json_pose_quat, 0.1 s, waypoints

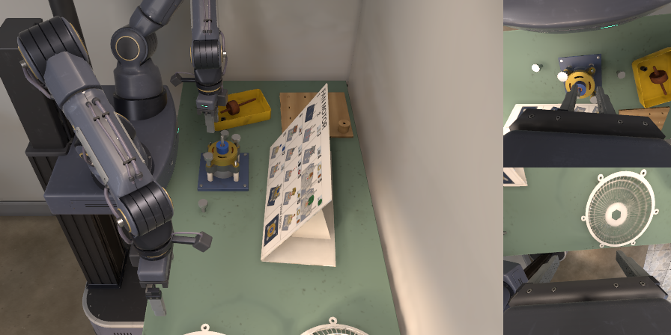R 231 -541 256, 0 0 -100, 0 -100 0, 110. L 289 3 180, 0 0 -100, 18 98 0, 35. Base. Camera 402 -1026 1086, 0 69 -73, 100 0 0
{"right": {"position": [0.231, -0.541, 0.256], "rotation": [0.001, -1.000, 0.000, 0.001], "gripper": 0.110}, "left": {"position": [0.289, 0.003, 0.180], "rotation": [0.002, 0.089, 0.996, -0.002], "gripper": 0.035}, "base": [0.000, 0.000, 0.000]}

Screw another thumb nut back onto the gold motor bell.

{"right": {"rotation": [0.000, -1.000, 0.000, 0.001]}, "left": {"position": [0.293, 0.024, 0.177], "rotation": [0.001, -0.042, 0.999, 0.002]}}
